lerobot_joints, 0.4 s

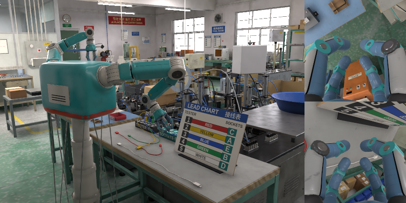R joints 80 73 -120 135 -123 92 38, 270 -448 149, 0 -65 -76, -64 -58 50, 25, tips 0 -19 123, 19 0 123, 0 19 123, -19 0 123. L joints 99 78 -63 92 -68 114 -48, 426 356 510, 0 -1 -100, 1 -100 1, 24, tips 0 19 123, 19 0 123, 0 -19 123, -19 0 123. Torso joints 544. Base. Camera -963 -1273 628, 78 59 -21, 60 -80 -2
{"right_j1.pos": 80.1, "right_j2.pos": 72.5, "right_j3.pos": -119.6, "right_j4.pos": 135.0, "right_j5.pos": -123.5, "right_j6.pos": 92.3, "right_j7.pos": 37.9, "right_grip.pos": 19, "right_thumb_x.pos": 0.0, "right_thumb_y.pos": -19.1, "right_thumb_z.pos": 123.4, "right_index_x.pos": 18.7, "right_index_y.pos": 0.0, "right_index_z.pos": 123.5, "right_middle_x.pos": 0.0, "right_middle_y.pos": 18.8, "right_middle_z.pos": 123.0, "right_ring_x.pos": -19.4, "right_ring_y.pos": 0.0, "right_ring_z.pos": 123.2, "left_j1.pos": 98.8, "left_j2.pos": 77.6, "left_j3.pos": -62.6, "left_j4.pos": 91.6, "left_j5.pos": -67.9, "left_j6.pos": 113.6, "left_j7.pos": -47.7, "left_grip.pos": 19, "left_thumb_x.pos": 0.0, "left_thumb_y.pos": 18.7, "left_thumb_z.pos": 123.0, "left_index_x.pos": 18.6, "left_index_y.pos": 0.0, "left_index_z.pos": 122.9, "left_middle_x.pos": 0.0, "left_middle_y.pos": -18.7, "left_middle_z.pos": 123.1, "left_ring_x.pos": -18.5, "left_ring_y.pos": 0.0, "left_ring_z.pos": 122.9, "t1.pos": 543.9, "forward.pos": 0.0, "left.pos": 0.0, "turn_left.pos": 0.0}

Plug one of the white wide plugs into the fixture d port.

{"right_j1.pos": 70.6, "right_j2.pos": 88.3, "right_j3.pos": -120.7, "right_j4.pos": 136.2, "right_j5.pos": -135.6, "right_j6.pos": 88.7, "right_j7.pos": 62.6, "right_grip.pos": 20, "right_thumb_x.pos": 0.0, "right_thumb_y.pos": -19.2, "right_thumb_z.pos": 123.5, "right_index_x.pos": 19.0, "right_index_y.pos": 0.0, "right_index_z.pos": 123.8, "right_middle_x.pos": 0.0, "right_middle_y.pos": 18.9, "right_middle_z.pos": 122.9, "right_ring_x.pos": -19.2, "right_ring_y.pos": 0.0, "right_ring_z.pos": 123.1, "left_j1.pos": 98.8, "left_j2.pos": 77.6, "left_j3.pos": -62.6, "left_j4.pos": 91.5, "left_j5.pos": -67.9, "left_j6.pos": 113.6, "left_j7.pos": -47.7, "left_grip.pos": 19, "left_thumb_x.pos": 0.0, "left_thumb_y.pos": 18.5, "left_thumb_z.pos": 123.3, "left_index_x.pos": 18.9, "left_index_y.pos": 0.0, "left_index_z.pos": 123.0, "left_middle_x.pos": 0.0, "left_middle_y.pos": -19.0, "left_middle_z.pos": 123.2, "left_ring_x.pos": -18.9, "left_ring_y.pos": 0.0, "left_ring_z.pos": 123.0, "t1.pos": 543.7, "forward.pos": 0.0, "left.pos": 0.0, "turn_left.pos": 0.0}
